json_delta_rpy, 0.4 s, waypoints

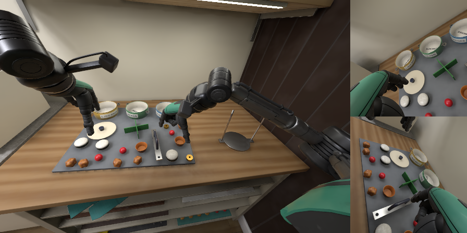R 435 -156 169, 0 0 -100, 86 51 0, 72, tips 15 -12 123, 15 105 124, 6 44 79, -11 40 71, -22 38 66. L 499 74 234, 0 0 -100, -100 0 0, 96, tips 15 12 123, 21 -106 124, 4 -106 125, -13 -107 122, -28 -104 102. Base. Camera 150 -34 461, 74 -32 -59, -36 -93 5

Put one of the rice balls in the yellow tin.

{"right": {"position": {"x": 0.3, "y": 0.0, "z": -7.4}, "grip": 0.65, "thumb": {"thumb_x": 0.0, "thumb_y": 6.9, "thumb_z": 1.5}, "index": {"index_x": 0.0, "index_y": -12.4, "index_z": 2.0}, "middle": {"middle_x": 0.0, "middle_y": 0.3, "middle_z": -5.2}, "ring": {"ring_x": 0.7, "ring_y": 0.8, "ring_z": -4.9}, "little": {"little_x": -0.1, "little_y": 0.8, "little_z": -5.6}}, "left": {"position": {"x": 0.0, "y": -0.1, "z": 0.0}}}
